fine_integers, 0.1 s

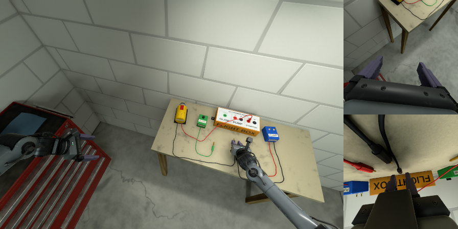R 499 -499 35, 70 -32 -64, 41 91 0, 26. L 588 277 230, 16 -54 -82, -98 -16 -9, 94. Base. Camera 229 -18 920, 54 -14 -83, -25 -97 0
49905,-49851,3464,4777,22284,-2260,2637,58806,27654,23005,20610,-17934,7161,9400,0,0,0

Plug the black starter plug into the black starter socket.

50390,-49978,2066,4772,22298,-2235,2637,58804,27681,23012,20608,-17934,7158,9400,-2,-7,-2
